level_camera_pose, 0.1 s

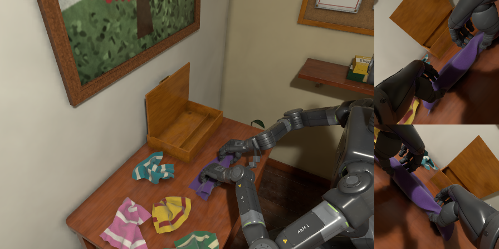R 193 943 921, -23 96 14, -93 -26 26, 31, tips 17 24 124, 21 73 126, 4 68 125, -12 63 122, -28 64 109. L 110 944 795, -23 96 14, 61 26 -74, 31, tips 17 -21 125, 20 -71 126, 4 -65 126, -12 -60 122, -28 -62 109. Camera 982, 0 62 78, 100 0 0
R548736480477596514407474526031t500500500i500500500m500500500r500500500l500500500 L527736449477596514561526426031t500500500i500500500m500500500r500500500l500500500

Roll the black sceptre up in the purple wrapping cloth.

R547736481490599507405488528017t499514496i500490498m500495498r500499500l500501500 L527736449489599506564512424016t499490498i500507499m500504499r500499500
